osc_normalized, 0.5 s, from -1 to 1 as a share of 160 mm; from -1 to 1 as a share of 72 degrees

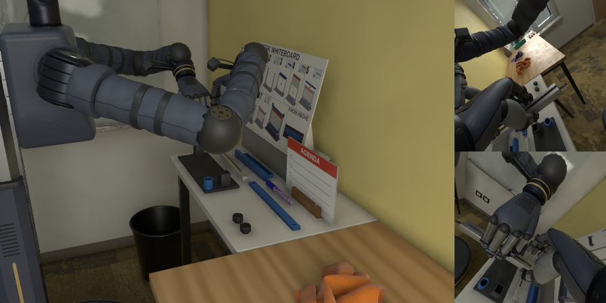R 476 -63 229, -10 16 -98, -5 98 17, 38, tips 15 20 124, 21 73 126, 4 73 126, -12 74 122, -27 75 109. L 389 -60 203, -1 -18 -98, 0 98 -18, 14, tips 16 -30 124, 20 -60 125, 4 -60 126, -12 -61 121, -27 -57 109. Camera 19 -1165 571, 37 85 -36, 92 -40 0

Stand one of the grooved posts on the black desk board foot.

[0.102, -0.248, 0.176, 0.022, -0.042, -0.211, 0.22, 0.000, 0.000, 0.000, 0.000, 0.000, 0.000, 0.000, 0.000, 0.000, 0.000, 0.000, 0.000, 0.000, 0.000, 0.000, 0.036, -0.011, 0.013, -0.042, 0.040, 0.043, 1.00, 0.000, 0.000, 0.000, 0.000, 0.000, 0.000, 0.004, 0.002, -0.006, 0.000, 0.000, 0.000, 0.000, 0.000, 0.000]
